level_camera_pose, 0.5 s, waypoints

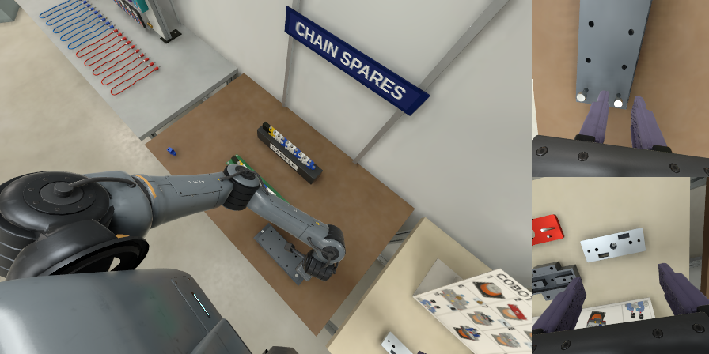R 464 733 -288, 0 100 0, -68 0 73, 94. L 146 851 -11, 0 100 0, 71 0 70, 30. Base. Head 47 69. Camera 920, 0 93 36, 100 0 0
R616683178500600500432500573094 L536713247500600500571500570030 B500500500 E500500

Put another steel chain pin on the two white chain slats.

L537714246500600500571500571030 E499500
